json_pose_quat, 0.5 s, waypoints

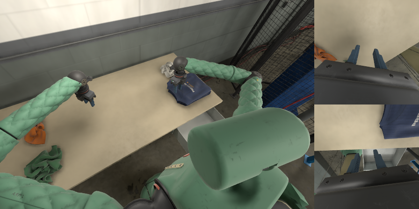R 555 -332 1072, -17 -3 -99, 17 -98 0, 40. L 753 218 1062, 0 0 -100, -86 -50 0, 40. Base. Camera 130 212 1828, 43 -38 -82, -56 -83 9
{"right": {"position": [0.555, -0.332, 1.072], "rotation": [0.007, 0.993, 0.087, -0.085], "gripper": 0.040}, "left": {"position": [0.753, 0.218, 1.062], "rotation": [0.001, -0.867, 0.498, 0.001], "gripper": 0.040}, "base": [0.000, 0.000, 0.000]}

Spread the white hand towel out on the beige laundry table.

{"base": [0.017, 0.012, 0.000]}
